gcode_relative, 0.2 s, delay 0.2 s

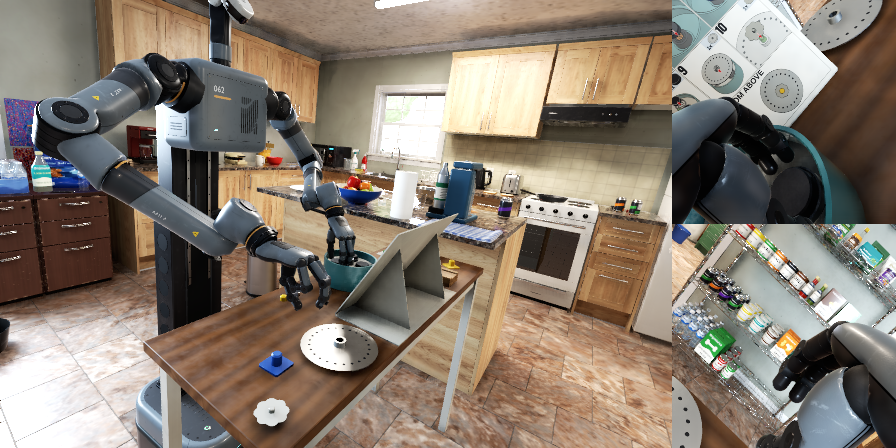R 617 -239 148, 42 -2 -91, 90 12 42, 40, tips 17 19 123, 26 75 124, 6 75 125, -13 40 67. L 437 157 86, 0 0 -100, -92 39 0, 50, tips 17 -14 124, 27 -80 125, 6 -80 125, -13 -41 65. Camera 955 -721 451, -51 83 -24, 84 54 9

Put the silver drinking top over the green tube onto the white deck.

T1 G91 G1 X0.0 Y0.0 Z0.0 A0.0 B0.0 C0.0 S40.4
T2 G91 G1 X4.3 Y7.5 Z9.5 A0.0 B0.0 C0.0 S50.2
